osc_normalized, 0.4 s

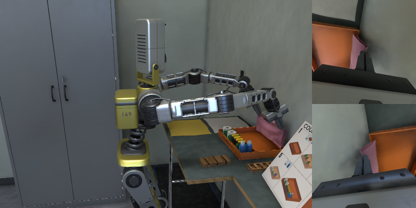R 706 -119 149, 50 11 -86, -86 -5 -51, 2. L 695 92 147, 50 -6 -86, 86 4 50, 2. Base. Camera -30 -1273 674, 8 95 -31, 100 -9 -1

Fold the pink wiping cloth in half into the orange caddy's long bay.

[-0.050, -0.006, -0.131, 0.002, 0.061, 0.001, 1.00, -0.043, 0.000, -0.125, -0.012, 0.056, -0.002, 1.00, 0.000, 0.000, 0.000]
